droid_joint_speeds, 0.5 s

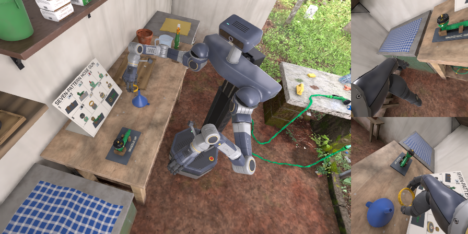R joints 66 79 -63 90 93 -83 -23, 502 -291 183, -1 0 -100, 71 70 -1, 53, tips 15 12 125, 24 80 125, 6 80 125, -10 43 56, -22 42 51. L joints 58 65 -55 110 52 -98 29, 490 275 173, 0 0 -100, -100 0 0, 96, tips 15 12 123, 21 -106 124, 4 -106 125, -13 -107 122, -28 -104 102. Torso joints 582. Base. Camera 749 499 982, -38 -47 -80, -86 50 11

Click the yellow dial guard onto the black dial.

[-0.62, 0.15, -0.17, -0.20, -0.37, 0.29, 0.69, 0.60, 0.000, 0.000, 0.000, 0.000, 0.000, 0.000, 0.000, 0.000, 0.000, 0.000, 0.000, 0.000, 0.000, 0.000, 0.000, 0.00, 0.00, 0.00, 0.00, 0.00, 0.00, 0.00, 0.00, 0.000, 0.000, 0.000, 0.000, 0.000, 0.000, 0.000, 0.000, 0.000, 0.000, 0.000, 0.000, 0.000, 0.000, 0.000, -0.001, 0.000, 0.000, 0.000]
